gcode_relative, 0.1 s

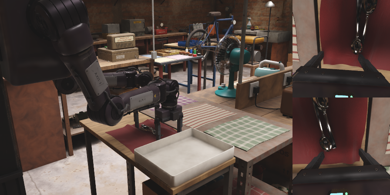R 533 -82 13, 0 0 -100, 100 -1 0, 108. L 542 89 13, 0 0 -100, -100 1 0, 108. Base. Camera -176 -902 526, 56 77 -30, 80 -59 -3

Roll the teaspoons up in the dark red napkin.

G4 P0
